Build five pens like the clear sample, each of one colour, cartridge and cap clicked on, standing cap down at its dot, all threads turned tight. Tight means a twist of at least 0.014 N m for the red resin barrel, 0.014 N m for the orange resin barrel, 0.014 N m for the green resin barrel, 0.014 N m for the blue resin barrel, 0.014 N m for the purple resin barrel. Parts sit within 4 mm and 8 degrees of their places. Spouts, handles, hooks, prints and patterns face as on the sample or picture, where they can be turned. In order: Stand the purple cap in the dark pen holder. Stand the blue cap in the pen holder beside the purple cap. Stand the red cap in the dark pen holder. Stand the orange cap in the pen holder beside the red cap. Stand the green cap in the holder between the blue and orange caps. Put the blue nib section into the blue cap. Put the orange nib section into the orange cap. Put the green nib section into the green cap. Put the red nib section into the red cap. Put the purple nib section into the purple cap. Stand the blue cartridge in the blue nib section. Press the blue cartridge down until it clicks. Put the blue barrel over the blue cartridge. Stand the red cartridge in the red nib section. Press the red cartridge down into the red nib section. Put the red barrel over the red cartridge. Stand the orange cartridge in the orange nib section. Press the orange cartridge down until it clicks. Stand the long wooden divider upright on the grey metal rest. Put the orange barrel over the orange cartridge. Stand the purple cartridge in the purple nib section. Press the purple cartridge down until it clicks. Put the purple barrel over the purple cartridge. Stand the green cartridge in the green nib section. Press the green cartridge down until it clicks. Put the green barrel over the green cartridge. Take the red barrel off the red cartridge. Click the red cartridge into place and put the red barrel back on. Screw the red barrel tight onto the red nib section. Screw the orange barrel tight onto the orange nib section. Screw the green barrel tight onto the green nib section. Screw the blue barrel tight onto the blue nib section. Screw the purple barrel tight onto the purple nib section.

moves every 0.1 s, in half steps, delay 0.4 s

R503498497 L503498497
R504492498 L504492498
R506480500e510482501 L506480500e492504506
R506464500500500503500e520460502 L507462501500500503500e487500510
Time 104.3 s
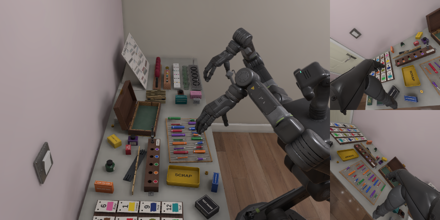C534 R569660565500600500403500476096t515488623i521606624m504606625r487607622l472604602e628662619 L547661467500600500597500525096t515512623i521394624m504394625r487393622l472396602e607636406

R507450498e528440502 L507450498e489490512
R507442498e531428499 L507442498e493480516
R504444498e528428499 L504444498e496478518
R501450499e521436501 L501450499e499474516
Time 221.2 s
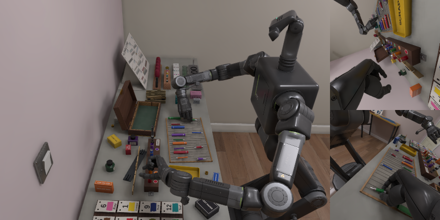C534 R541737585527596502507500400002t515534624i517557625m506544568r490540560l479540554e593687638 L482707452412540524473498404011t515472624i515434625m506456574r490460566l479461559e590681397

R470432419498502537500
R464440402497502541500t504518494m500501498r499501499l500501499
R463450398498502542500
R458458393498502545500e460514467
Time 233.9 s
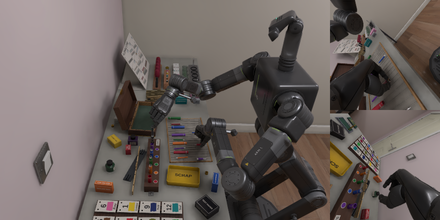C534 R492691509452587487480475405011t515529624i515566625m507543574r490540566l478539559e560692592 L549727524475597502501502400002t515466624i517442626m506456565r490460558l479460552e567689421

L432438421533460465500t501486496i502513496r500498499
L426446415536458462500t501484495i502515495m500500499
L426458415536458462500t501486496i502513495
L423466415536458462500t500492498i501509497
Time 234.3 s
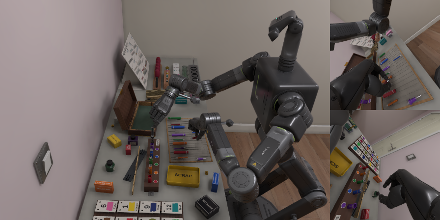C534 R492691509452587487480475405011t515529624i515566625m507543574r490540566l478539559e560692592 L539709513490598515521517404003t516466624i516442625m506455563r490459557l478459551e572679408

L426476418536458462500
L428480417537456461500t500492498i501507498
L429488418536456462500i501508497m500500501
L430494419536458462500t501491497
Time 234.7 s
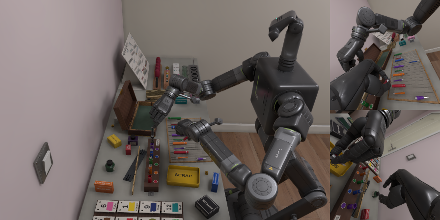C534 R492691509452587487480475405011t515529624i515566625m507543574r490540566l478539559e560692592 L525699497507592538552529420002t516466624i516442626m506455563r490457556l478458551e582674398

L429504421536458462500t501492497i501507497
L431512425536458462500i501507498
L431524428536456462500t501491497i502508497e503514506
L434534433535458464500i501509498
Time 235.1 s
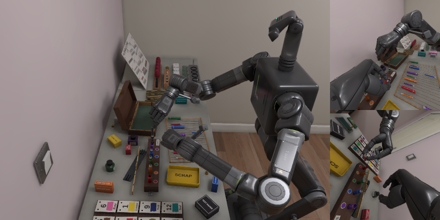C534 R492691509452587487480475405011t515529624i515566625m507543574r490540566l478539559e560692592 L510695481514576563580529447003t516466624i516442626m506455563r490457556l478458551e587675395

L444552446530462468500t500493498i501508497
L454564464525470474500t501491498i501510497
L473560485515480484500t501489497i502512496m500500499
L486548500508490491500t501490497i502509497
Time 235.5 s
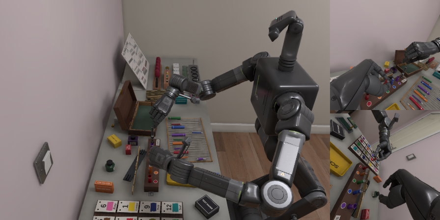C534 R492691509452587487480475405011t515529624i515566625m507543574r490540566l478539559e560692592 L496698466510554583597515479002t516466624i516442625m507455564r490457556l478458551e588678396

L499526507t500492498i501507498
L502508504
Lm500500501
L501498501t501492498
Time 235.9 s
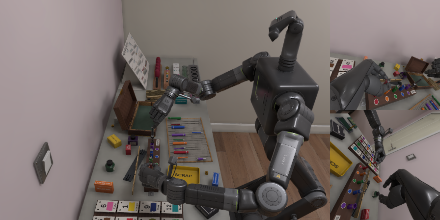C534 R492691509452587487480475405011t515529624i515566625m507543574r490540566l478539559e560692592 L487709460502539592600501498002t516466624i516442626m507455563r490457556l478458551e587685401

hold
L502502504
L502510504502500504500
L500516503504500504500
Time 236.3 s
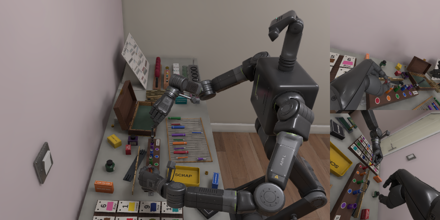C534 R492691509452587487480475405011t515529624i515566625m507543574r490540566l478539559e560692592 L487712460501539592600500499002t515466624i516442626m507455563r490457556l478458551e587685402

L501518501
L501520501501500501500
L503528503
L503532503
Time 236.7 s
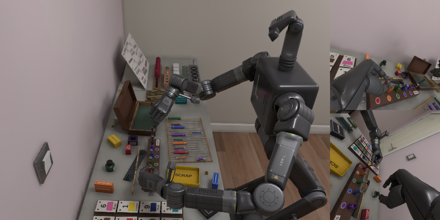C534 R492691509452587487480475405011t515529624i515566625m507543574r490540566l478539559e560692592 L487714460501538593600501499002t515466624i516442626m507455563r490457556l478458551e587687403

L503532503
L501526501
L501518501
L501508501e499500501
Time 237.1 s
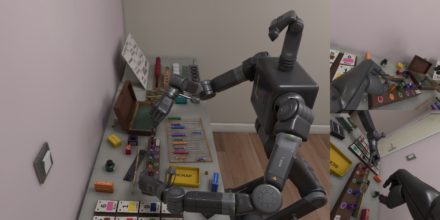C534 R492691509452587487480475405011t515529624i515566625m507543574r490540566l478539559e560692592 L487719461500537593600502499002t515466624i516442626m507455563r490457556l478458551e587691405

Le499496499
hold
hold
hold
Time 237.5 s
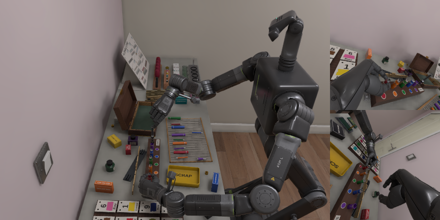C534 R492691509452587487480475405011t515529624i515566625m507543574r490540566l478539559e560692592 L487724461500537593600502499002t516466624i516442626m507455563r490457556l478458551e587693407

hold
L501498501
Lt500496499i501504499
Lt499500500i500501500
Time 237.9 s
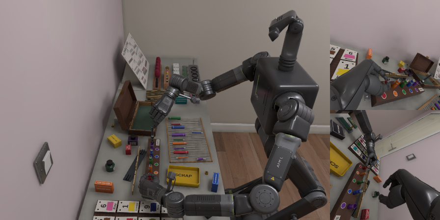C534 R492691509452587487480475405011t515529624i515566625m507543574r490540566l478539559e560692592 L487724460500537593600502499002t516466624i516442626m507455563r490457556l478458551e586692407

Lt500501500i500499500
Lt500502500i500498500
Lt500502500i499498500
Lt500503500i499497500
Lt500504500i499495500m500502503r500502503l500500502
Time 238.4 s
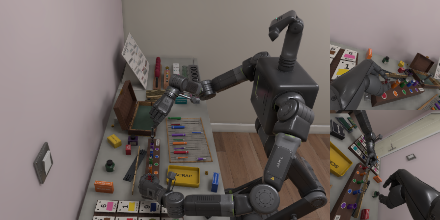C534 R492691509452587487480475405011t515529624i515566625m507543574r490540566l478539559e560692592 L487724460500537593600502499005t516467625i516440626m507455564r490457556l478458551e586692407

Lm500501503r500503504l500501503
Lm500501507r500502506l501502506
hold
Ll500500503
Li500500499m500500502r500500502l500500502
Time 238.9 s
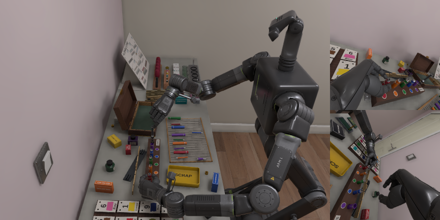C534 R492691509452587487480475405011t515529624i515566625m507543574r490540566l478539559e560692592 L487724460500537593600502499009t516471625i515436626m507456565r490458557l478459552e586692407

L503496500t499500500m500500502r500500502l500500502
L503492500r500500502l501501502
L503486497m499500502r500500502
L501480493r500500502
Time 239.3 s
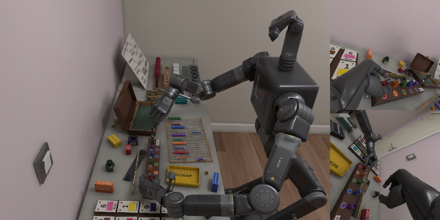C534 R492691509452587487480475405011t515529624i515566625m507543574r490540566l478539559e560692592 L487724460500537593600502499011t516472624i515434626m507456571r490459563l478460557e586692407

L501470487m500500502l500500501
L501458484m500500501
L503460486
L503476491
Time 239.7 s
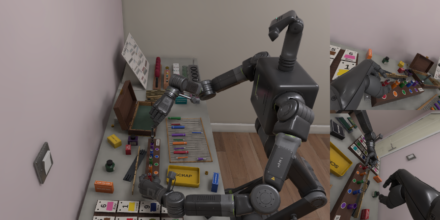C534 R492691509452587487480475405011t515529624i515566625m507543574r490540566l478539559e560692592 L487722459500537593600502499011t515472625i515434625m506456573r490459565l479461559e587691406

L503492500
hold
hold
hold
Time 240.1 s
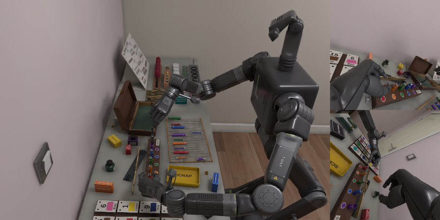C534 R492691509452587487480475405011t515529624i515566625m507543574r490540566l478539559e560692592 L487716457500537593600502499011t515472625i515434625m506457574r490459566l479461560e587688403

hold
L503496503
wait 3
R516494501501496496500t500501500i500498500
R532496498504490487500t500505499i500496499r500500499
R556510496508484477500t500501500i500499500r499500500
R576530493511478469500t500502500i500498500
R589546491512474462500t501507498i501493498m500500499r500500498l501500499
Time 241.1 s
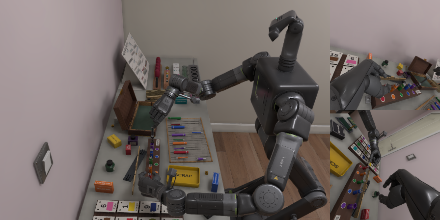C534 R493691509453587487480476405011t515529624i515565625m507543574r490540566l478539559e560692592 L487716457500537593600502499011t515472625i515434625m506457574r490459566l479461560e587688403

R593554490513472460500t500499500i500500501m500500501r501500500l500500501
R592560491513474460500t501505499i501496499m499500500r500500499l501500500
R590564490513474460500t499497501i499503501m499500501r500500501l500500501
R590568490513474460500t500503500i500496499
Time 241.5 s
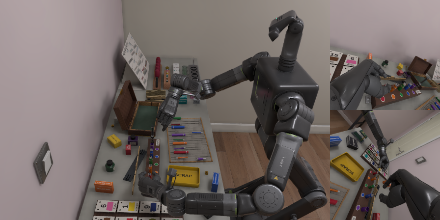C534 R507697508472595488490485402006t515532624i515562625m507543574r490540566l479539559e559692592 L487716457500537593600502499011t515472625i515434625m506457574r490459566l479461560e587688403

R587568490512474462500t499497501i499502501
R583572491511476463500t500498501
R578574491511478466500
R562566493508482474500
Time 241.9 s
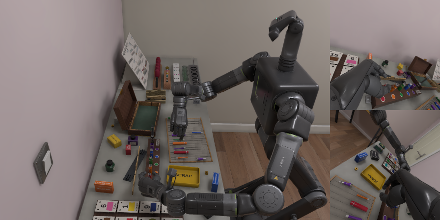C534 R526710506500600495505495400003t515534624i516561625m506543574r490540566l479539559e561695589 L487716457500537593600502499011t515472625i515434625m506457574r490459566l479461560e587688403

R542552493505488483500
R521530498503494491500
hold
hold
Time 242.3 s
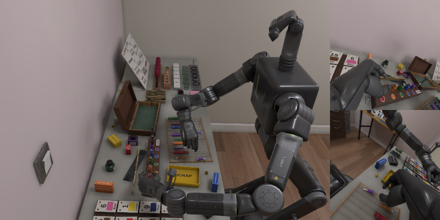C534 R542724504523597504519499402006t515532624i515562625m506543574r490540566l479539560e565700586 L487716457500537593600502499011t515472625i515434625m506457574r490459566l479461560e587688403

hold
hold
hold
R500498503
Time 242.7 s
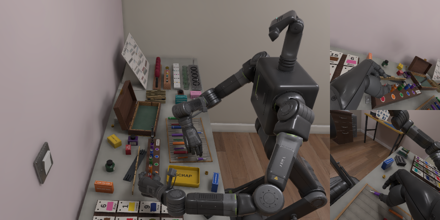C534 R544728504526596506522500402006t515532624i515562625m506543574r490540566l479539560e566702585 L487716457500537593600502499011t515472625i515434625m506457574r490459566l479461560e587688403

hold
R500498503
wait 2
R503516503
R503532503
R503542503501500499500
R501534501
R504524501
R504516501
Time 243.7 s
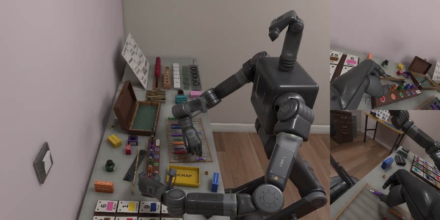C534 R544731504527596506522500402006t515532624i515562625m506543574r490540566l479539560e567702585 L487716457500537593600502499011t515472625i515434625m506457574r490459566l479461560e587688403

R501508501
hold
hold
hold
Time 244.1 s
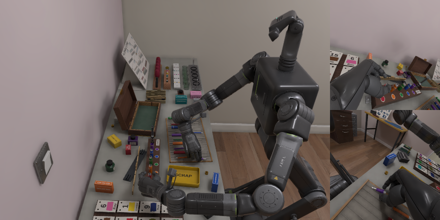C534 R544737504527596506522500402006t515532624i515562625m506543574r490540566l479539560e569704585 L487716457500537593600502499011t515472625i515434625m506457574r490459566l479461560e587688403

Rt500506500i501495500
hold
Ri501495500
Rt500505498i500495498
Rt501511496i501489496m501500497r500500498l500500498
Rt502517493i503483493r500500497l501500497
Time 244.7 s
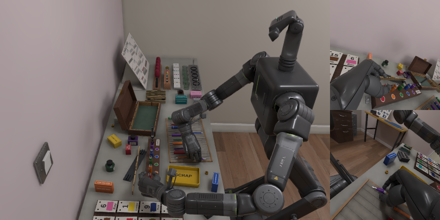C534 R544737504527596506522500402004t515533625i516560626m506543574r490540566l479539560e569704584 L487716457500537593600502499011t515472625i515434625m506457574r490459566l479461560e587688403

Rt502518493m500500497
Rt502518494i503483494m500500497r500500497l501501497
Ri502483493m500500497r500500497
Rm500500497l500500498
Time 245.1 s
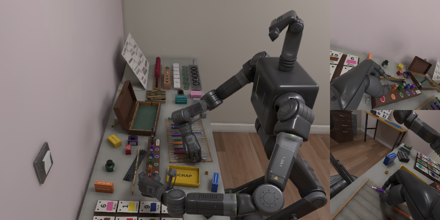C534 R544737504527596506522500402002t515535624i516559626m506544573r490540565l478539559e569704584 L487716457500537593600502499011t515472625i515434625m506457574r490459566l479461560e587688403

Rm500500497r500500497l500500498
R501494501
R497476503499500504500i503484494m500500497r500501497l500501498
R493452504499502510500
